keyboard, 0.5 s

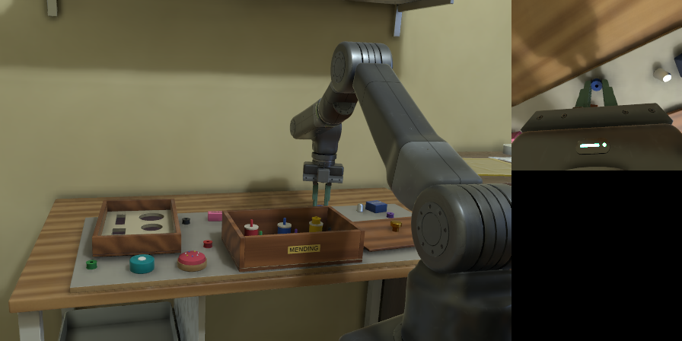R 201 394 1321, 0 100 0, 100 0 -10, 20. Base. Camera 421, 1 22 98, 100 -4 0

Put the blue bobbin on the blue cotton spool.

> a22 r45 s51 x10
